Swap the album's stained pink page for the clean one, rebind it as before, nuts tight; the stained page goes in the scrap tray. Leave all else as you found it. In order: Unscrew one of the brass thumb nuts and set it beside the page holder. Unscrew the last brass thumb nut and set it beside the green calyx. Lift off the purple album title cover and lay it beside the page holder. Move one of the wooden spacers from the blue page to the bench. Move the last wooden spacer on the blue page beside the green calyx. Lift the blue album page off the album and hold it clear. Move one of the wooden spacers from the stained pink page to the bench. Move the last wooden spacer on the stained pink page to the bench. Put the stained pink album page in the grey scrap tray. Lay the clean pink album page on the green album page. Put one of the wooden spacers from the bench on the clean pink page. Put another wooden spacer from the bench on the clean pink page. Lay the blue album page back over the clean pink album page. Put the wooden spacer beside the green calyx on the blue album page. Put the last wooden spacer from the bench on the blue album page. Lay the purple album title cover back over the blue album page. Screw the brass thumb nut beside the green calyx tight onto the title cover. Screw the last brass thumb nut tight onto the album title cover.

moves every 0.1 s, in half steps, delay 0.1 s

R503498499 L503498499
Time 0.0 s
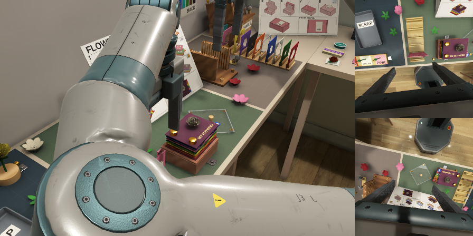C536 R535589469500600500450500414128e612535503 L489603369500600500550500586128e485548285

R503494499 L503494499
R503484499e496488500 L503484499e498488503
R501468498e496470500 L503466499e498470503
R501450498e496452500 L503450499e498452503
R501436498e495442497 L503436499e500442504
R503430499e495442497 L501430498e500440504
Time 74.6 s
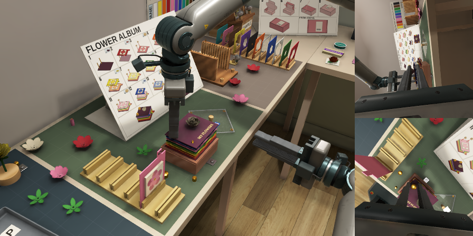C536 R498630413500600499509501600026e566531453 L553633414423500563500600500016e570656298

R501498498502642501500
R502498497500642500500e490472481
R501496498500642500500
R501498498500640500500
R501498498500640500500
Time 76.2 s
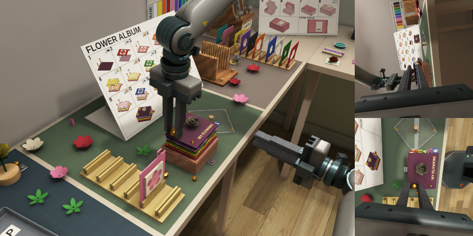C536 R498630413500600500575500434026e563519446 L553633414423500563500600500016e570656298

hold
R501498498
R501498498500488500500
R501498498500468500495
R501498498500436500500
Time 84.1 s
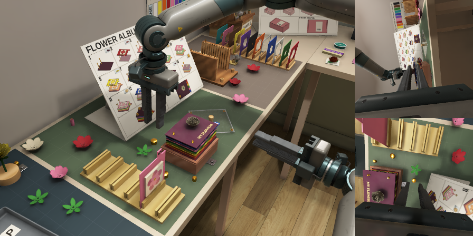C536 R484631429500600500417500555031e563540452 L553633414423500563500600500016e570656298

R570420482
R604454475500500500508
R624482469
R624494469
R598502473499500497500
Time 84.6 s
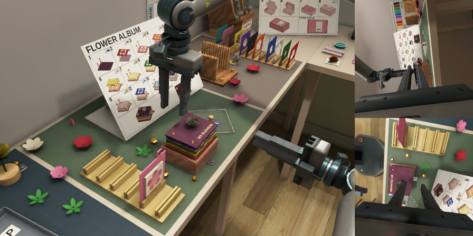C536 R500620425499600500417499555049e573529459 L553633414423500563500600500016e570656298

R567508480
R535510488
R513506494499500497503
R505502496
hold
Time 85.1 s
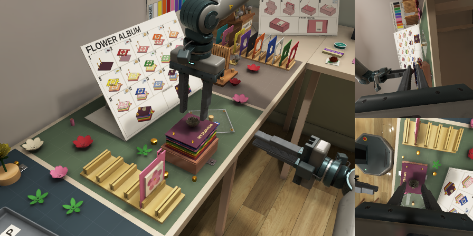C536 R511622423500600500417500555052e580527464 L553634414423500563500600500016e570656298

hold
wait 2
R501506498499498502500
R501516498501496503500
R501530498
R501536498
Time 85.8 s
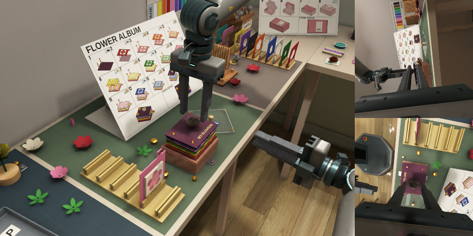C536 R511624423499600500416500554052e580529465 L553633414423500563500600500016e570656298

R499536497
R499526497
R499516497
R501506498500500500481
hold
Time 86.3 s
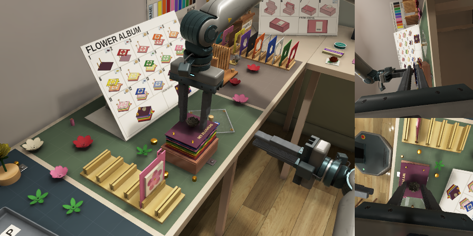C536 R511629422499600500416500554052e579532465 L553633414423500563500600500016e570656298

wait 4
R502494497
R502488497
R500482496e499488497
R499478497e497482494
R499472497e500482496
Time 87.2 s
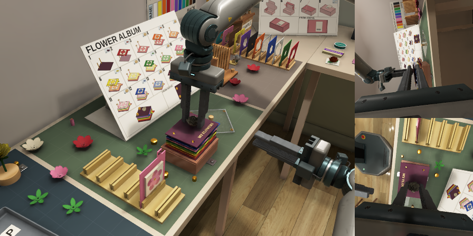C536 R511628422499600500416500554037e579530465 L553633414423500563500600500016e570656298

R501468498
R501468498
R501472498
R502482497
hold
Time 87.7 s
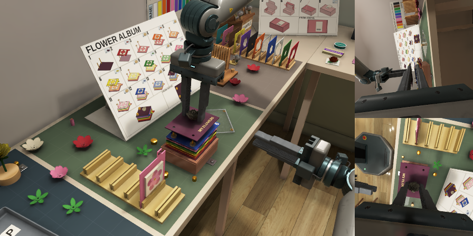C536 R511623423499600500416500554037e580527464 L553634414423500563500600500016e570656298

hold
hold
R489498498
R473496498
R443496499
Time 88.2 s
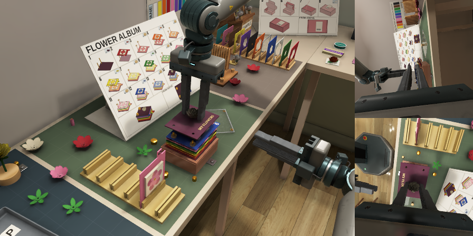C536 R510622423500600500416500554037e580527464 L553633414423500563500600500016e570656298

R415494500
R389496496
R375494488
R372494470
R378494448
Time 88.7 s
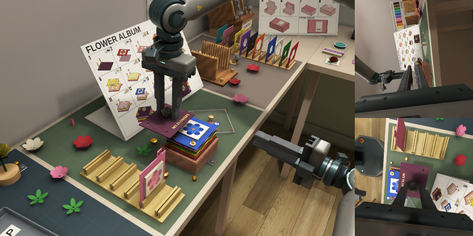C536 R489622422501600499416501554037e565533452 L553634414422500563500600500016e570656298

R390494423
R402496405501502503500
R414496397
R423500401
R441508422
